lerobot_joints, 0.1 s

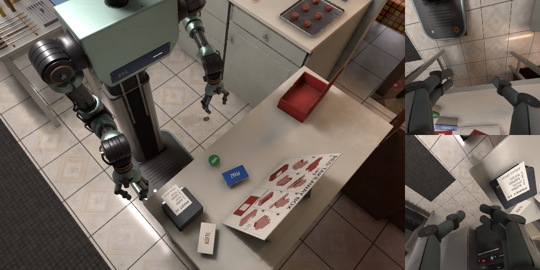R joints -7 -6 135 -14 -110 -69, 397 -253 1032, 29 -12 -95, 49 87 4, 25, tips 0 -22 146, 12 21 147, -12 21 147. L joints -50 23 138 13 -74 -80, 215 274 907, 21 -3 -98, 13 99 0, 72, tips 0 45 146, 12 -44 146, -12 -44 147. Torso joints 852. Base. Camera 785 -276 2024, -38 31 -87, 62 78 1
{"right_j1.pos": -6.6, "right_j2.pos": -6.4, "right_j3.pos": 135.2, "right_j4.pos": -13.8, "right_j5.pos": -110.5, "right_j6.pos": -68.7, "right_grip.pos": 20, "right_thumb_x.pos": 0.0, "right_thumb_y.pos": -21.6, "right_thumb_z.pos": 145.5, "right_index_x.pos": 11.5, "right_index_y.pos": 20.8, "right_index_z.pos": 146.6, "right_middle_x.pos": -11.5, "right_middle_y.pos": 20.7, "right_middle_z.pos": 146.6, "left_j1.pos": -49.9, "left_j2.pos": 23.3, "left_j3.pos": 137.9, "left_j4.pos": 12.7, "left_j5.pos": -73.7, "left_j6.pos": -80.2, "left_grip.pos": 57, "left_thumb_x.pos": 0.0, "left_thumb_y.pos": 44.8, "left_thumb_z.pos": 145.7, "left_index_x.pos": 11.5, "left_index_y.pos": -43.9, "left_index_z.pos": 146.4, "left_middle_x.pos": -11.5, "left_middle_y.pos": -43.9, "left_middle_z.pos": 146.9, "t1.pos": 851.9, "forward.pos": 0.0, "left.pos": 0.0, "turn_left.pos": 0.0}

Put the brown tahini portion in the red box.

{"right_j1.pos": -6.5, "right_j2.pos": -6.9, "right_j3.pos": 135.1, "right_j4.pos": -14.3, "right_j5.pos": -110.4, "right_j6.pos": -69.1, "right_grip.pos": 20, "right_thumb_x.pos": 0.0, "right_thumb_y.pos": -21.9, "right_thumb_z.pos": 145.6, "right_index_x.pos": 11.5, "right_index_y.pos": 20.5, "right_index_z.pos": 147.0, "right_middle_x.pos": -11.5, "right_middle_y.pos": 20.5, "right_middle_z.pos": 147.0, "left_j1.pos": -48.4, "left_j2.pos": 30.5, "left_j3.pos": 136.3, "left_j4.pos": 19.2, "left_j5.pos": -79.4, "left_j6.pos": -74.9, "left_grip.pos": 72, "left_thumb_x.pos": 0.0, "left_thumb_y.pos": 56.9, "left_thumb_z.pos": 145.7, "left_index_x.pos": 11.5, "left_index_y.pos": -55.4, "left_index_z.pos": 146.4, "left_middle_x.pos": -11.5, "left_middle_y.pos": -55.4, "left_middle_z.pos": 146.9, "t1.pos": 851.9, "forward.pos": 0.0, "left.pos": 0.2, "turn_left.pos": 0.0}
